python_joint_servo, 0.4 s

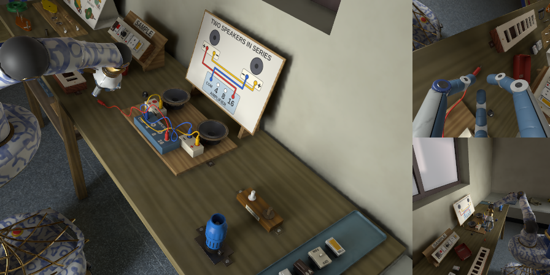R joints -91 -55 -105 114 -18 54 -27, 435 -92 106, 15 60 -79, 93 19 32, 24, tips 0 -20 147, 17 10 147, -18 10 146. Torso joints 500. Base. Camera -258 -992 850, 64 41 -65, 59 -80 8
arm.servo_j([-1.583, -0.956, -1.831, 1.993, -0.316, 0.935, -0.466])
arm.gripper.move(0.024)
arm.move_thumb(0.000, -0.020, 0.147)
arm.move_index(0.017, 0.010, 0.147)
arm.move_middle(-0.018, 0.010, 0.146)
torso.move(0.500)
base.move(0.000, 0.000, 0.000)

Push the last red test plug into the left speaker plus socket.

arm.servo_j([-1.734, -1.155, -1.961, 1.859, -0.312, 1.005, -0.581])
arm.move_index(0.017, 0.011, 0.146)
